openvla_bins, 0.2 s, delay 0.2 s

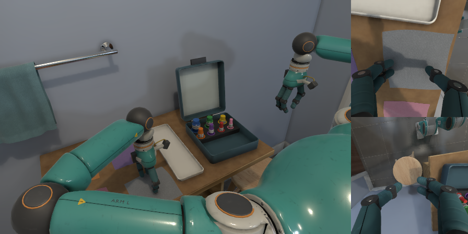R 432 -41 865, 5 85 53, -91 25 -32, 31, tips 0 -24 146, 12 23 147, -12 23 146. L -84 205 739, 5 84 54, 48 45 -75, 65, tips 0 42 146, 12 -41 147, -12 -40 147. Camera 593, -5 -84 -54

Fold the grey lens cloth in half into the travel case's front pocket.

128 128 128 128 128 128 63 128 128 128 128 128 128 128 128 128 130 129 126 128 127 127 134 128 128 128 128 128 128 128 128 128
